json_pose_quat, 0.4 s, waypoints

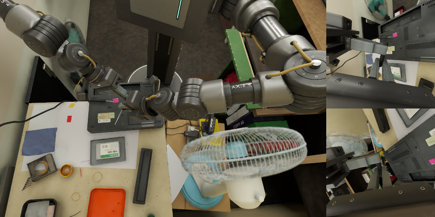R 443 -3 946, 0 70 -71, 0 -71 -70, 10. L 483 5 943, 0 -71 -71, 0 71 -71, 10. Base. Camera 681 157 1529, -38 -3 -92, -32 94 10
{"right": {"position": [0.443, -0.003, 0.946], "rotation": [0.381, -0.925, -0.001, 0.000], "gripper": 0.010}, "left": {"position": [0.483, 0.005, 0.943], "rotation": [0.000, -0.001, -0.924, 0.383], "gripper": 0.010}, "base": [0.000, 0.000, 0.000]}

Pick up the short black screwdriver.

{"right": {"position": [0.443, -0.003, 0.945], "gripper": 0.024}, "left": {"rotation": [-0.001, -0.001, -0.924, 0.384], "gripper": 0.000}}
